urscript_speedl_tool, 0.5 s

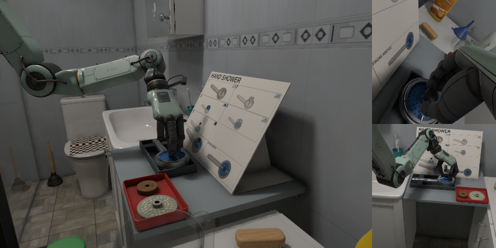R -48 265 696, -1 100 1, 32 1 -95, 30, tips 22 31 148, 30 76 149, 8 83 150, -13 49 73. Base. Camera 342, -1 28 96, 100 2 0

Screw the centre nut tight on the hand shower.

speedl(in_tool([0.001, -0.001, 0.006, 0.00, 0.00, -0.02]), a=5)
rq_move(184)
set_thumb([0.002, 0.013, -0.001])
set_index([0.001, -0.001, 0.001])
set_middle([0.000, -0.007, 0.000])
set_ring([0.000, -0.001, 0.006])
set_base([0.000, 0.000, 0.000])
